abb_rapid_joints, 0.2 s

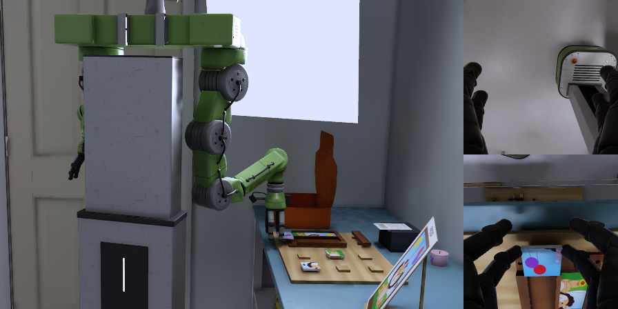R joints 30 -21 16 113 127 138 81, 311 -334 50, 1 -2 -100, 96 27 0, 63, tips 18 -39 147, 18 39 147, -18 32 149, -18 -31 149. L joints 36 -40 89 65 61 -149 116, 355 393 187, 0 0 -100, 0 -100 0, 126, tips 18 74 147, 18 -74 147, -18 -74 147, -18 74 147. Torso joints 778. Base. Camera -1335 -558 560, 96 22 -14, 23 -97 3
T_ROB_R: MoveAbsJ [30.2,-20.8,16.2,113.5,126.9,138.1,81.4], vmax, fine, tool0;
T_ROB_R: g_MoveTo 62.7;
T_ROB_R: Set_thumb [18.4,-39.3,146.7];
T_ROB_R: Set_index [18.4,39.4,146.9];
T_ROB_R: Set_middle [-18.4,32.1,148.6];
T_ROB_R: Set_ring [-18.4,-30.8,148.7];
T_ROB_L: MoveAbsJ [35.5,-40.0,88.7,64.6,61.2,-149.3,115.7], vmax, fine, tool0;
T_ROB_L: g_MoveTo 126.1;
T_ROB_L: Set_thumb [18.4,74.0,146.6];
T_ROB_L: Set_index [18.4,-74.1,146.5];
T_ROB_L: Set_middle [-18.4,-74.1,146.5];
T_ROB_L: Set_ring [-18.4,74.1,146.5];
Set_torso [778.0];
Set_base [0.0,0.0,0.0];

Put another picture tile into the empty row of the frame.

T_ROB_R: MoveAbsJ [30.3,-20.7,16.0,113.4,127.1,137.7,81.6], vmax, fine, tool0;
T_ROB_R: g_MoveTo 62.4;
T_ROB_R: Set_thumb [18.4,-39.5,146.7];
T_ROB_R: Set_index [18.4,39.1,146.9];
T_ROB_R: Set_middle [-18.4,16.0,145.4];
T_ROB_R: Set_ring [-18.4,-13.4,145.1];
Set_base [0.2,-0.1,0.0];
